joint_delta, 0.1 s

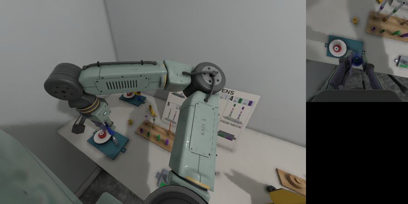R joints -2 115 -68 124 113 -99 120, 376 338 983, 20 4 -98, 19 -98 0, 24. Torso joints 606. Base. Camera 231 41 1345, 67 37 -64, 48 -88 0

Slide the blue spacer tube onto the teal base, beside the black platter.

R499492487513488510508492 B500500500
